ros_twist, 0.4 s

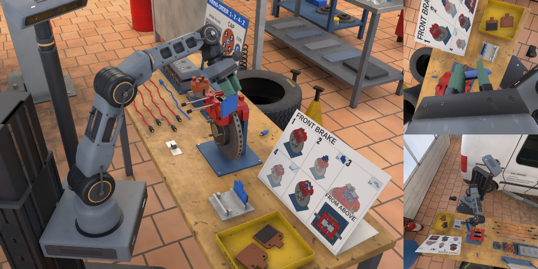R 483 260 393, 49 -33 -81, -55 -84 1, 26. Base. Camera 477 -884 1034, -7 81 -58, 100 8 -1

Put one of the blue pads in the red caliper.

twist: {linear: {x: 0.003, y: 0.171, z: 0.017}, angular: {x: 0.00, y: 0.02, z: 1.19}}
gripper: {position: 0.000}
cmd_vel: {linear: {x: 0.000, y: 0.000}, angular: {z: 0.000}}
